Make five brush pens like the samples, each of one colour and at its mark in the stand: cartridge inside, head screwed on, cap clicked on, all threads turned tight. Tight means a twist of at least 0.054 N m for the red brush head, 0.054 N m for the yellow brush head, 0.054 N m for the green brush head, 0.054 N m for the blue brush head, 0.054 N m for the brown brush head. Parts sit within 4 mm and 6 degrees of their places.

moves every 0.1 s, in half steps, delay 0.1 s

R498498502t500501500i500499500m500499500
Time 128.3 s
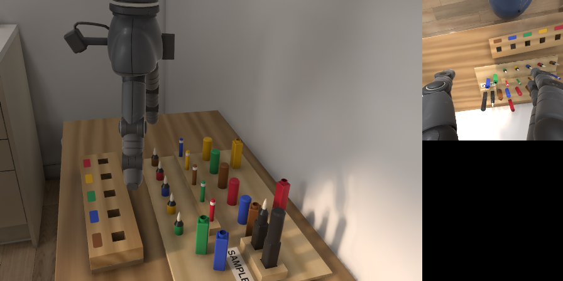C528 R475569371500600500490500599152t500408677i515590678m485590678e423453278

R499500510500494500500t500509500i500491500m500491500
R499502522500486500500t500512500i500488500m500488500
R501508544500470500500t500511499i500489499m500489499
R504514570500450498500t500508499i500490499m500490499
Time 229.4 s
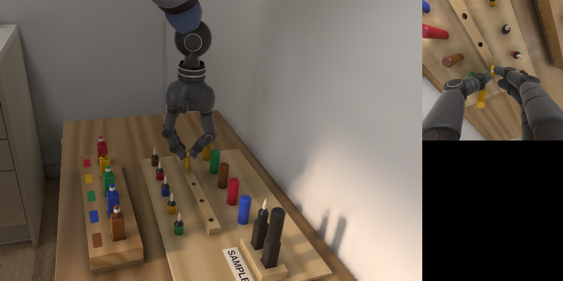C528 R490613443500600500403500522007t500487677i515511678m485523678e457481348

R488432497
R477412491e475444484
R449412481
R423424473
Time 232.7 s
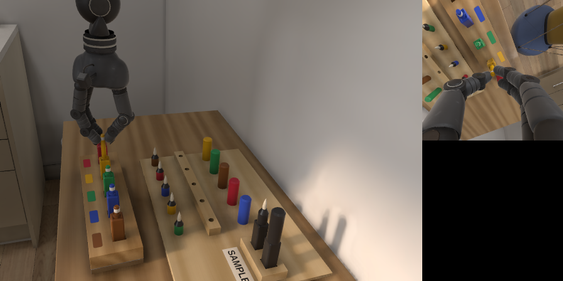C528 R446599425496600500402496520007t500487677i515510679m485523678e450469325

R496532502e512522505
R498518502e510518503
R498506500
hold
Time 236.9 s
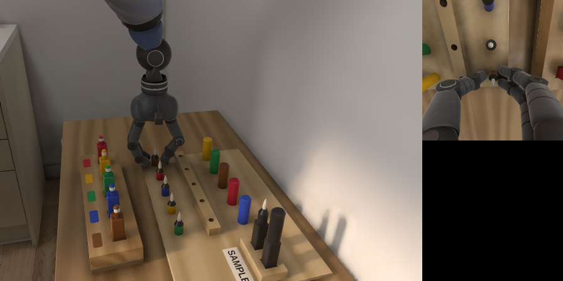C528 R469625451500600500402500480024t500476677i515522678m485522678e458484356

hold
Rt500506500i500492501m500491500
hold
Ri500492500m500492500
Ri500495499
hold
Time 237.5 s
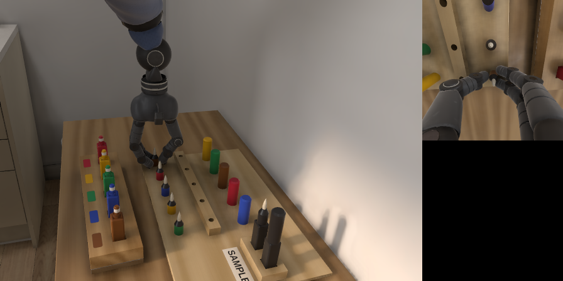C528 R469625451500600500402500480010t500482677i515514679m485514678e458484356

hold
Rt500501499
Ri500498500
Rt500502498i500497499
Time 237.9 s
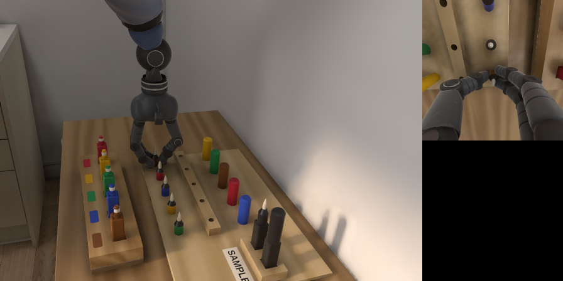C528 R469625451500600500402500480009t500482677i515513678m485514679e458484356

Rm500499499
Rt500502499i500497499
Rt500502500m500498499
R498494502t500502501
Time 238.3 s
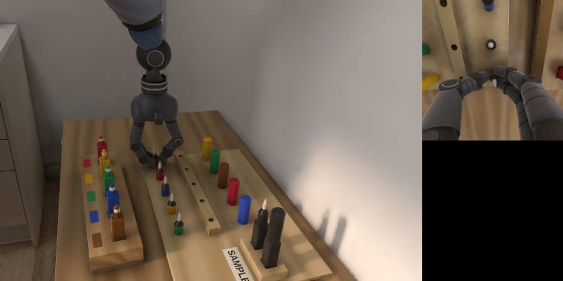C528 R469625451500600500402500480008t500482676i515512678m485513678e458484356

R498478502t500502502m500497500
R498460496498496500500i500498499e488472495
R496442468498470500500e480448473
R490434437500442500500e473432444
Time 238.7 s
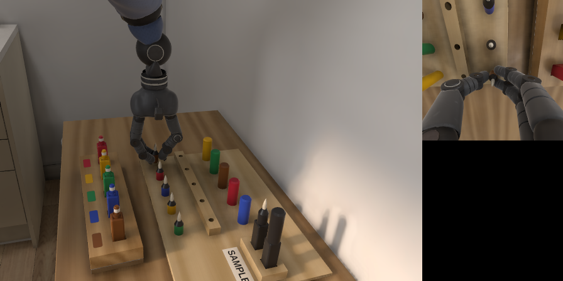C528 R469620450500600500403500476008t500482678i515512678m485512678e455477353

R489438417500426500500e470428426
R490448407500420502500e469436424
R490456405498416502500e467440424
R490458405498414500500e462444426
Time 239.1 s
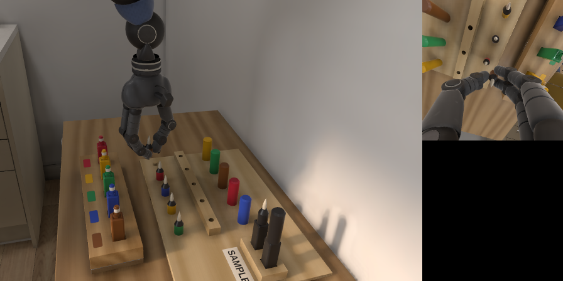C528 R467607431500600500431500427007t500482678i515512678m485512678e447462336

R488460407498414500500e459446425
R488462405498414502500e457450425
R490466405498414502500e456456427
R490468409500416502500e454460429
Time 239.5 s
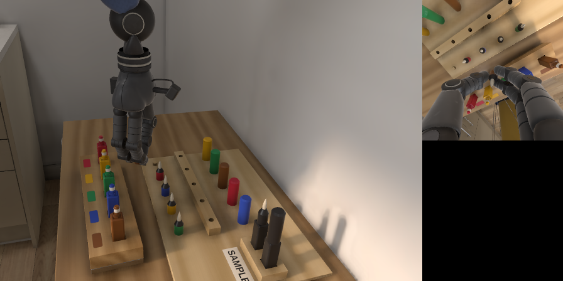C528 R465600412500600500482500402007t500482678i515512678m485512678e440452323

R490472409498418500500
R489476411498418500500
R489484417498422500500e475504416
R491492423498430500500e496544398
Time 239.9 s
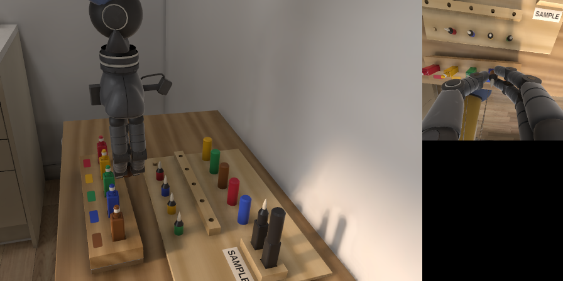C528 R463594389500600501551500414007t500482678i515512678m485512678e428445302

R494504441498446502500e510560408
R496510462498464502500e516556439
R495508484498480500500e516542463
R496506496498492500500e513532479
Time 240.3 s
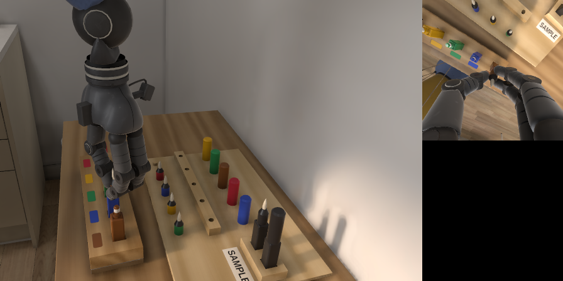C528 R463595377500600501578501437007t500482678i515512678m485512678e430455286

R496504500e511522491
hold
hold
hold
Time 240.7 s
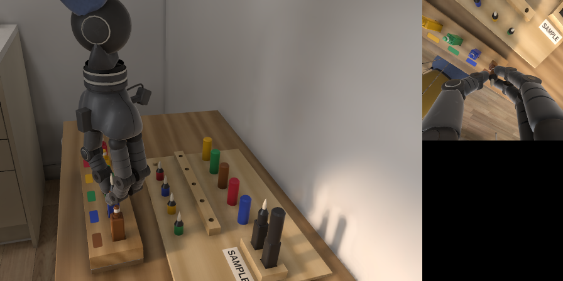C528 R462596377500600500579500439007t500482678i515512678m485512678e431458285

R500504502502500508500e515532485
R502512502503498514500e526558476
R504524500503498514500e525554484
R500526500501500510500
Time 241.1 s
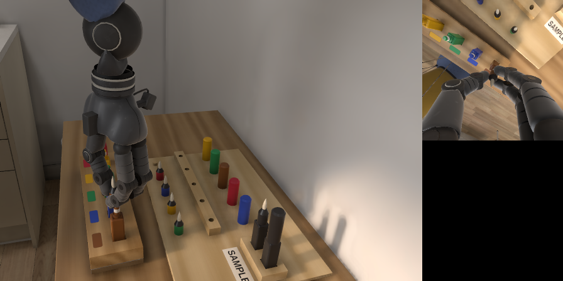C528 R463599377491600502579508440007t500482678i515512678m485512678e435466283

R498522504500500506500
R496518504500500502500
R498516504
R498512500
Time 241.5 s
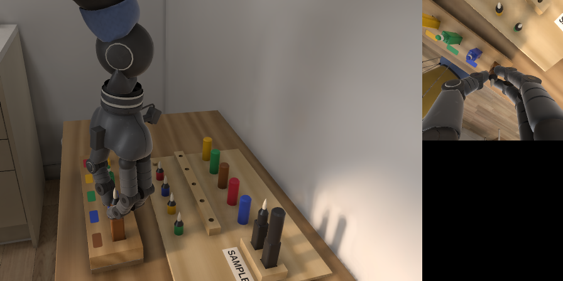C528 R463604377489599502579510440007t500482678i515512678m485512678e438469283

R498506500
Rt500500498i500502501m500501500
Rt500499496i500503502m500503500
Rt500497496i500504502
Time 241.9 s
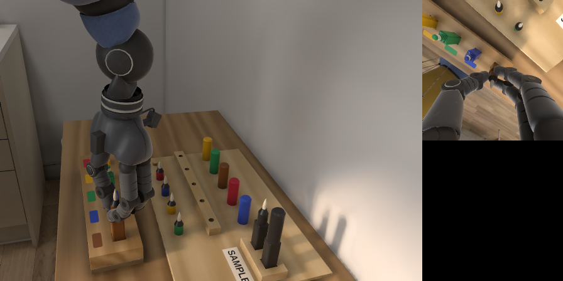C528 R463605377489599502579510440008t500482677i515512678m485512678e438470283

R498500502t500499496m500503499
Rt500501500
Rt500504502i500494498m500495499
hold
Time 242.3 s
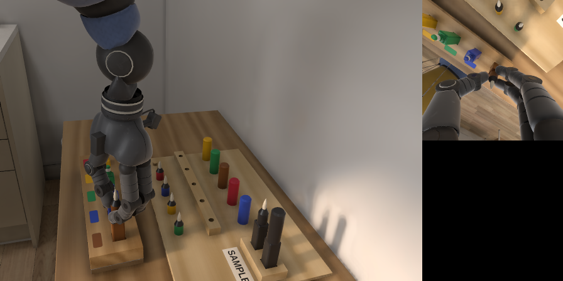C528 R463605377489599502579510440010t500481675i515514679m485514677e438470283

Rt500503502i500494498m500494499
Rt500505501i500492496m500491498
Rt500507501i500490495m500489497
Rt500509500i500489495m500489497
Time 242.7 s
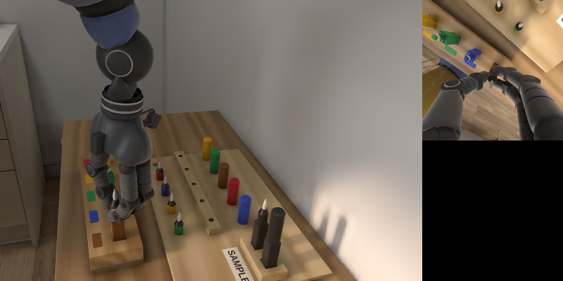C528 R463605377489599502579510440005t500482679i515509677m485510678e438470283

Rt500510497i500490495m500488495
Rt500512494i500490495m500488494
Rt500509494m500489494
hold
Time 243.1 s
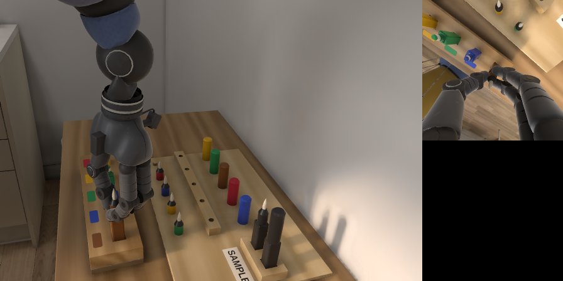C528 R463605377489599502579510440004t500481678i515507676m485508677e438470283

hold
hold
hold
R498496502496532498500
R498496502492566496500
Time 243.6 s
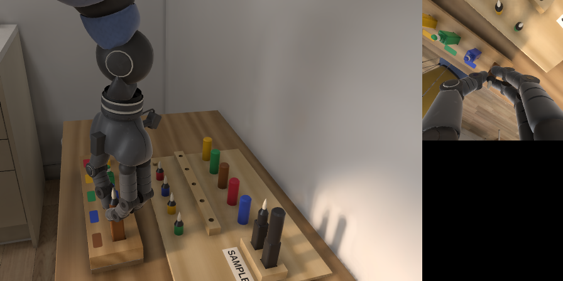C528 R463605377489599502579510440004t500480678i515506675m485507676e438470283

R498498502492580494500e503512490
R496498502493584490500
R496498502493588490500
R498498502495590492500e502510492
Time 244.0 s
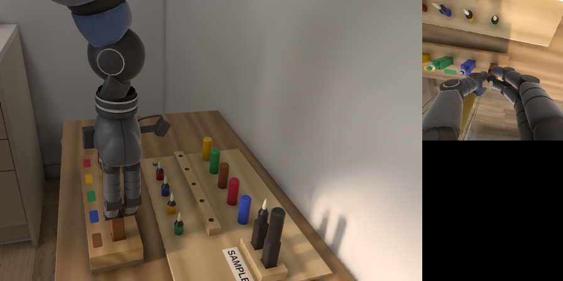C528 R463605377495600501535503406004t500481678i515506675m485507676e438472282

R498498502496592494500
R498496502498594496500
R500498502500596498500e504516492
R498498502500596500500
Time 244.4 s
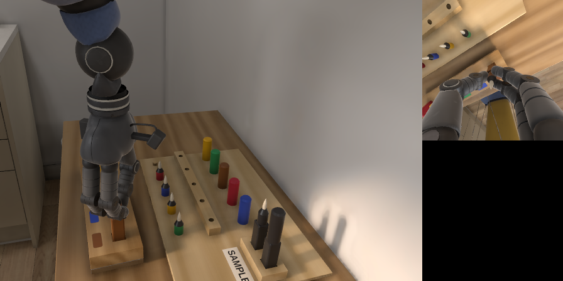C528 R463605377500600500457500409004t500481677i515506675m485507676e439475280

R498498502498596500500
R498498500498596500500e504516494
R498496502500596500500
R498496502500596500500e502516492
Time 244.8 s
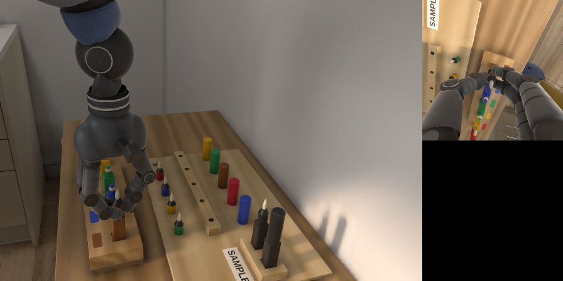C528 R463605377500600500408500461004t500481677i515506675m485507676e440478279

R498498502500598500500
R498498502500596500500e504516492
R498498502500596500500
R498498500500596500500e502516492
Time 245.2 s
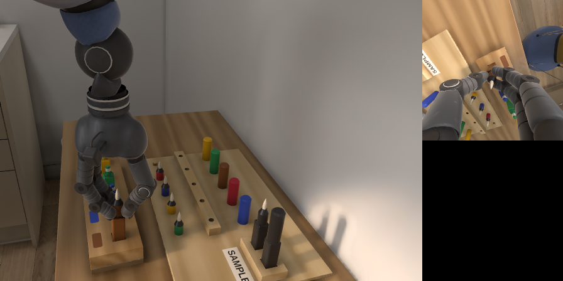C528 R463605377500600500406500533004t500481677i515506675m485507676e441481278

R496498500500596502500
R496496502500594502500
R498498502500594500500e502514492
R498498502500594500500
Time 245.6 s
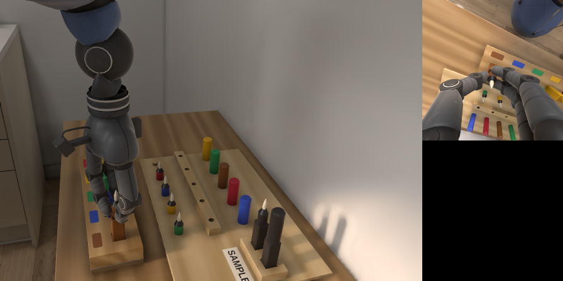C528 R463605377500600500444500583004t500481677i515506675m485507676e442484277

R496496504500594500500
R498498502500596500500e502516494
R498498502500596500500
R496498504500596500500e502516492
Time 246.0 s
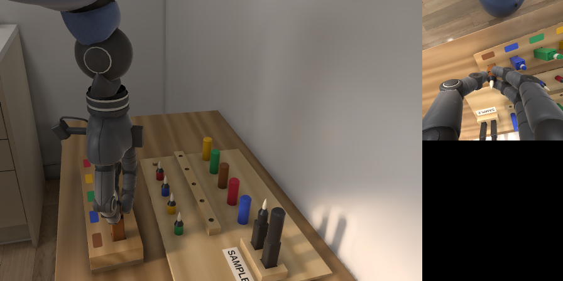C528 R463605377500600500522500598004t500481677i515506675m485507676e442487276

R496498504500594500500
R498496502500588500500e498500496
R498496502502578500500e490474501
R498496504502562500500
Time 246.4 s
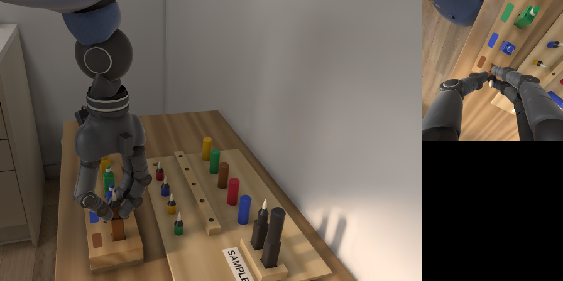C528 R463605377500600500579500561004t500481677i515506675m485507676e442485276

R498498502500532500500
hold
hold
hold
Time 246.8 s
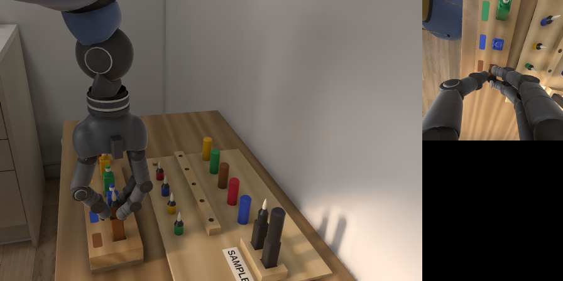C528 R463605377499600500590501544004t500481677i515506675m485507676e442485277

Rt500502499i500501501m500501500
Rt500501500i500501500m500501500
Rt500499500
R498496502t500498500i500501499m500501500
Rt500496500i500502500m500502500
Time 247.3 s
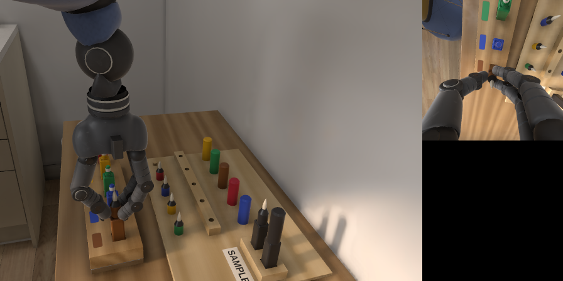C528 R463605377500600500590500544007t500480678i515508676m485509677e442485276

Rt500495500i500507500m500507500
Rt500495499i500512501m500512500
Rt500500499i500512502m500511501
Ri500507502m500507501
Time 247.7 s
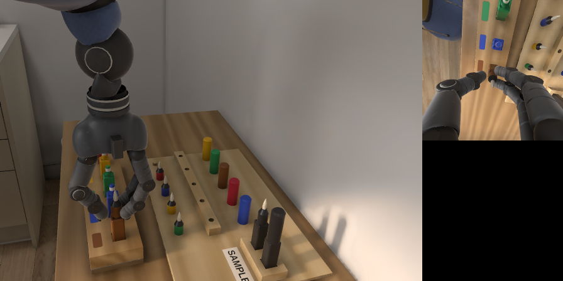C528 R463605377500600500590500544021t500474677i515517676m485518677e442485276

Rm500502501
hold
hold
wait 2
R498498502500492500500
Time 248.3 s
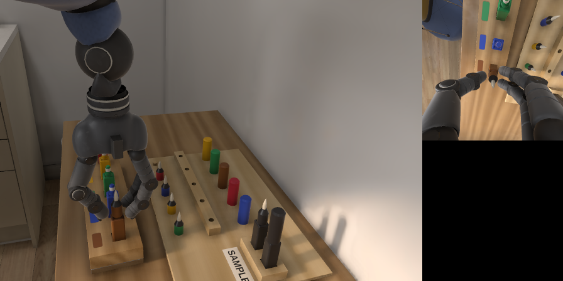C528 R463605377500600500590500544023t500476677i515522678m485522678e442485276

R498498502500462500500e498494500
R498496502500434500500
R498494500500418500500e494490500
R500494498500410500500
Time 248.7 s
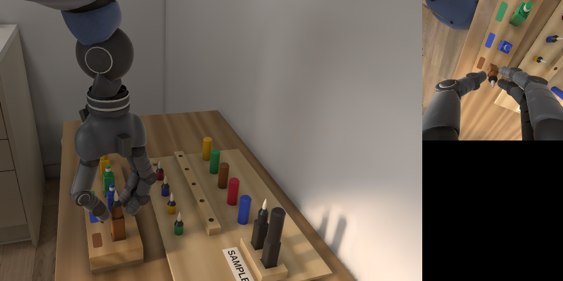C528 R463605377499600500563500578023t500476677i515522678m485522678e441483277

R500494500500408500500e496490500
R500496500500408500500
R498496502500408498500e496488502
R498496502500406500500
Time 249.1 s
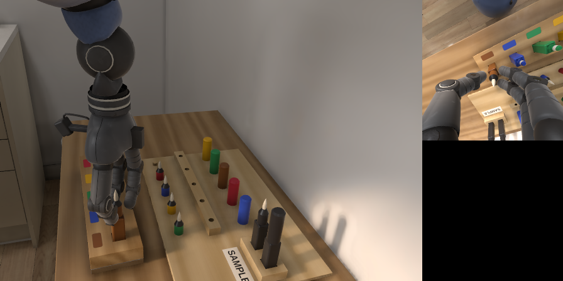C528 R463605376499600500506500600023t500476677i515522678m485522678e441481277

R498496502500404500500e496488504
R498498502500404500500
R498496502500404500500e496488504
R498496502500404500500
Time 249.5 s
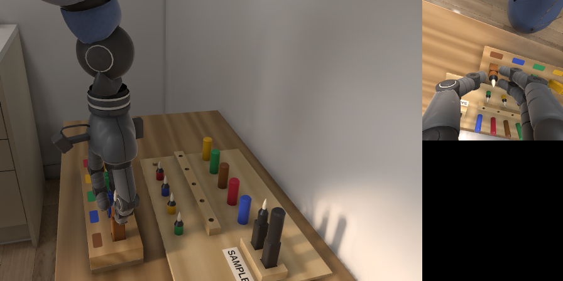C528 R463605376499600500431500572023t500476677i515522678m485522678e439477279

R500498502500404498500e496488506
R498498504500404498500
R498496502500404500500
R498496502500404500500e496488506
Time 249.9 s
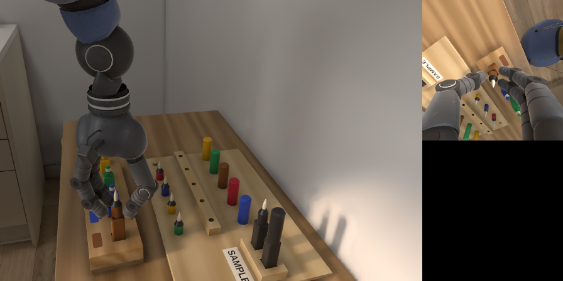C528 R463605377500600500401500517023t500476677i515522678m485522678e439474280

R498498502500404500500
R498498504500404500500
R498498502500404500500e496488506
R498496502500404498500
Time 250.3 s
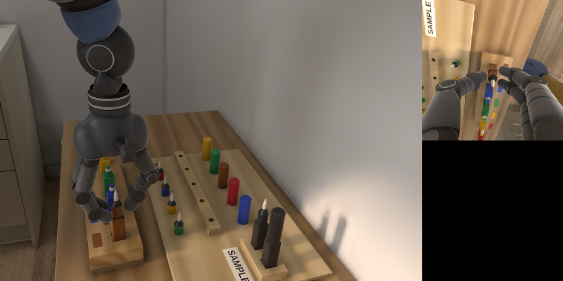C528 R463605377499600500421499439023t500476677i515522678m485522678e438470282

R496496504500404498500e496486506
R496498502500404500500
R498498502500404500500e496488506
R498498502500404500500
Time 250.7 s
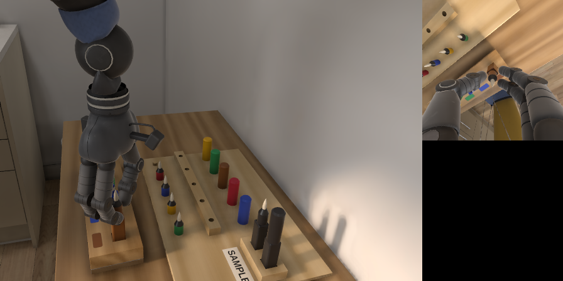C528 R463605377500600500473500404023t500476677i515522678m485522678e437468284

R496496502500404500500e494486506
R496496502500406500500
R498496500500404500500
R498498502500414500500e505514490
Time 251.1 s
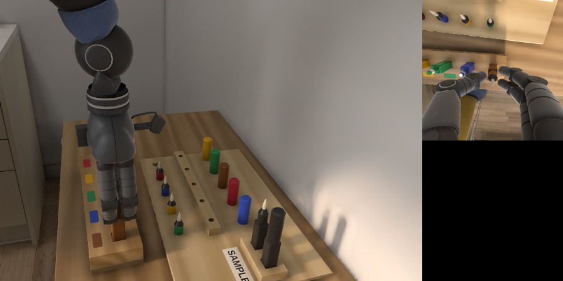C528 R463604377500600500545500410023t500476677i515522678m485522678e436464286

R498498502500428500500e509524487
R498498500500454500500
R498498502500482500500
hold
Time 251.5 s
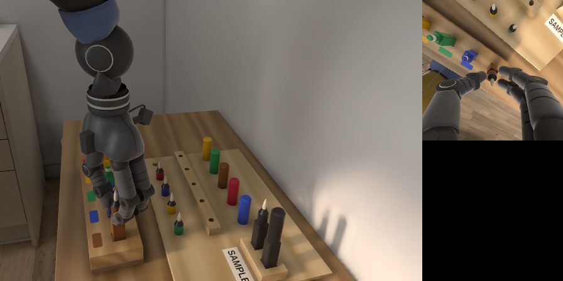C528 R463605377500600500579500439023t500476677i515522678m485522678e436466284

hold
Rt500504500i500497500m500497500
Rt500510500i500489499m500489499
Ri500489498m500489498
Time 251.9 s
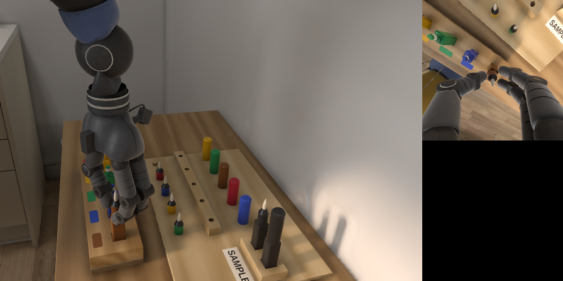C528 R463605377500600500580500439016t500480677i515518678m485518678e436466285

Ri500489498m500489498
Rt500504500i500489497m500489497
Rt500507498i500488496m500488496
Rt500510497i500487495m500487495
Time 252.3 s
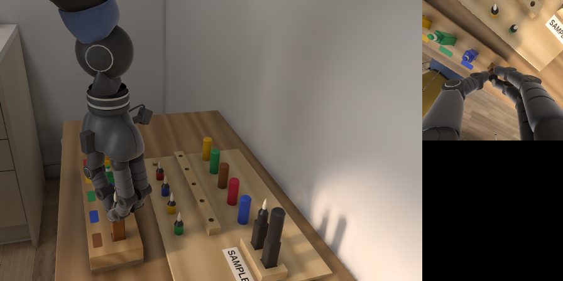C528 R463605377500600500579500439005t500482678i515509677m485509677e436466285

Rt500514495i500486494m500486494
Rt500517493i500486493m500485493
Rt500521491
hold
hold
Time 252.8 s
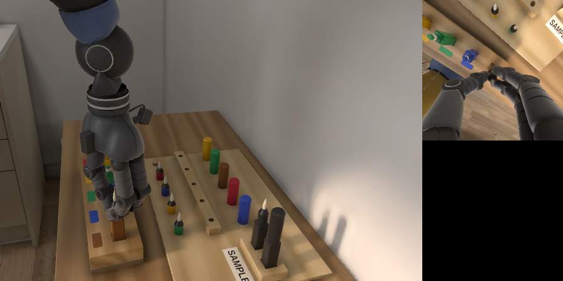C528 R463605377499600500579501439003t500482678i515507676m485508676e436466285

R498496502500532500500
R498496502500566500500
R498498502498584498500e506518492
R498498502498592498500
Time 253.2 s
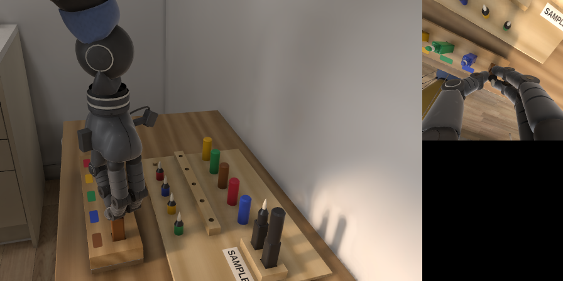C528 R463604377499600501562501422002t500483678i515507676m485508676e437468283

R498498504500596500500e505516490
R500498502500596500500
R500498502498596500500
R498498504500596500500e506518492
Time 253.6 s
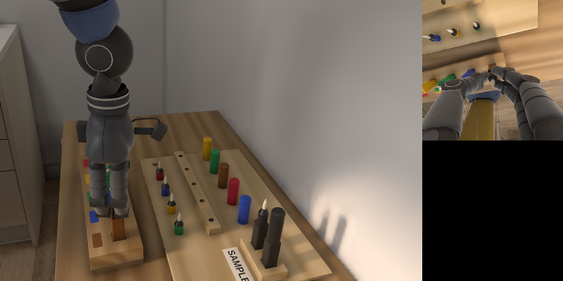C528 R463605377500600500487500401002t500483678i515507676m485508676e438472282

R498498502500596500500
R498498500498596500500
R498498502498596500500e505516490
R500496502500596500500
